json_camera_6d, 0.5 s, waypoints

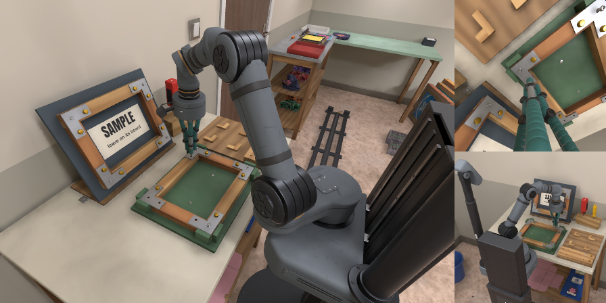R -127 -12 840, -7 78 62, 93 27 -24, 11. Base. Camera 582, 7 -78 -62
{"arm": {"position": [-0.127, -0.012, 0.840], "rotation": [0.356, -0.559, 0.749, 0.932, 0.269, -0.242], "gripper": 0.011}, "base": [0.000, 0.000, 0.000]}

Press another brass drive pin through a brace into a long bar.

{"arm": {"position": [-0.129, 0.008, 0.856], "rotation": [0.356, -0.560, 0.748, 0.932, 0.270, -0.242], "gripper": 0.000}, "base": [0.000, 0.000, 0.000]}
